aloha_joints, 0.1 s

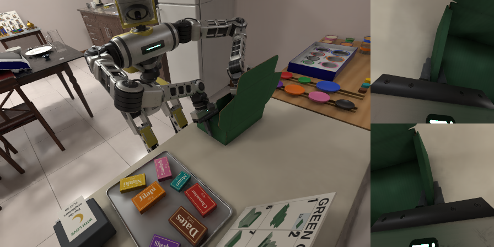R joints 85 10 -109 102 -125 76 -77, 433 18 24, 42 -1 -91, -2 -100 0, 9. L joints 80 66 -105 120 -128 59 -115, 436 268 23, 41 -1 -91, -2 -100 0, 9. Torso joints 364. Base. Camera 864 -435 604, -62 45 -64, 65 75 -10
[1.401, 1.154, -1.827, 2.086, -2.238, 1.036, -2.011, 0.08, 1.486, 0.171, -1.898, 1.775, -2.178, 1.323, -1.347, 0.08, 0.364, 0.000, 0.000, 0.000]

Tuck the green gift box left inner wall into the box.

[1.386, 1.106, -1.817, 2.114, -2.293, 1.078, -1.926, 0.06, 1.494, 0.232, -1.913, 1.832, -2.196, 1.315, -1.342, 0.06, 0.364, 0.000, 0.000, 0.000]
